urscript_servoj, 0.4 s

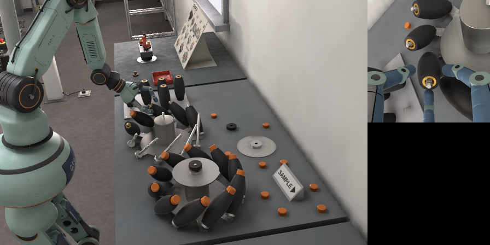R joints -52 40 129 -123 43 -33, 394 305 104, 71 5 -70, -63 -40 -67, 49, tips 0 -33 146, 28 17 146, -28 16 146. Torso joints 318. Base. Camera 466 -1203 895, 3 86 -51, 99 -8 -7
servoj([-0.9100, 0.6951, 2.2562, -2.1495, 0.7547, -0.5767])
rq_move(167)
set_thumb([0.000, -0.033, 0.146])
set_index([0.028, 0.017, 0.146])
set_middle([-0.028, 0.016, 0.146])
set_torso([0.318])
set_base([0.000, 0.000, 0.0000])

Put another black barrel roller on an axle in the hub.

servoj([-0.9696, 0.5687, 2.1877, -1.6550, 0.5828, -0.8840])
rq_move(153)
set_thumb([0.000, -0.036, 0.146])
set_index([0.032, 0.018, 0.146])
set_middle([-0.032, 0.018, 0.146])
